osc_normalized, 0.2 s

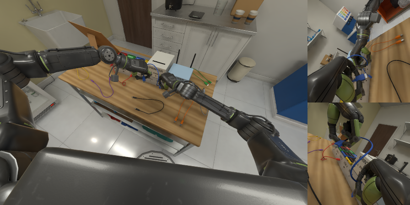R 548 25 122, 33 41 -85, 76 42 50, 0, tips 18 36 106, 20 49 107, 7 45 63, -10 43 56, -22 42 51. L 517 114 189, 27 -14 -95, -19 96 -20, 3, tips 17 -33 107, 18 -58 108, 7 -46 63, -11 -43 56, -22 -42 51. Base. Head 7 57. Camera 94 10 603, 54 7 -84, 12 -99 0

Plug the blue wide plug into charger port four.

[0.003, 0.018, -0.013, 0.000, 0.000, 0.000, 1.00, 0.000, 0.000, 0.000, 0.000, 0.000, 0.000, 0.000, 0.000, 0.000, 0.000, 0.000, 0.000, 0.000, 0.000, 0.000, 0.018, 0.036, 0.072, -0.036, 0.110, -0.011, 1.00, 0.000, 0.000, 0.000, 0.000, 0.000, 0.000, 0.000, 0.000, 0.000, 0.000, 0.000, 0.000, 0.000, 0.000, 0.000, 0.000, 0.000, 0.000, 0.000, 0.000]
